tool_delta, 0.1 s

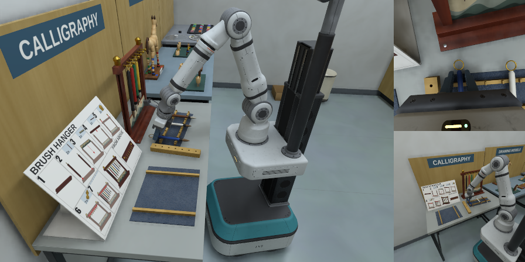R -172 660 934, -33 94 7, 19 0 98, 26. Base. Camera 687, 1 56 83, 100 -2 0

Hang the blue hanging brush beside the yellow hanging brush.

R499500502 B500500500
